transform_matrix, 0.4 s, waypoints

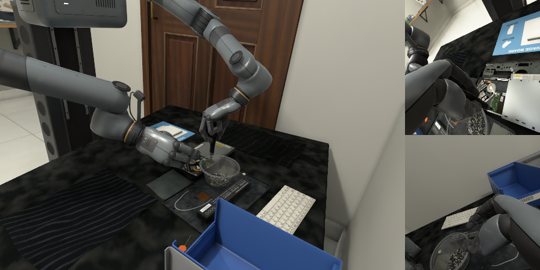R 545 -19 634, 30 81 -50, 94 -35 1, 8, tips 17 29 123, 25 64 125, 6 44 75, -13 40 67. L 521 128 618, 1 -2 -100, 69 73 -1, 8, tips 16 -34 123, 24 -58 124, 6 -58 124, -14 -43 56. Base. Camera 883 -468 960, -50 74 -44, 81 59 7
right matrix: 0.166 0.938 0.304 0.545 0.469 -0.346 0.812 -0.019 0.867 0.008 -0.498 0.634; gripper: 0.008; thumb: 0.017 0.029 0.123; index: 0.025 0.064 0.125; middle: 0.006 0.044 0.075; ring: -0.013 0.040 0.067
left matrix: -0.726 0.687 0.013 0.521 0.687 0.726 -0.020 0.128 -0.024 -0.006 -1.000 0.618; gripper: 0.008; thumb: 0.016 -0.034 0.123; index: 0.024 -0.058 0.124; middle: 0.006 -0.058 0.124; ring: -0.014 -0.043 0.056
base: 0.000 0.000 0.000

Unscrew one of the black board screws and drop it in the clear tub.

right matrix: 0.166 0.938 0.304 0.545 0.469 -0.347 0.812 -0.019 0.867 0.008 -0.498 0.634; middle: 0.006 0.044 0.074; ring: -0.013 0.040 0.066
left matrix: -1.000 0.010 0.028 0.521 0.010 1.000 0.000 0.124 -0.028 0.000 -1.000 0.618; gripper: 0.000; thumb: 0.023 -0.070 0.105; index: 0.023 -0.038 0.115; middle: 0.006 -0.040 0.113; ring: -0.013 -0.042 0.057
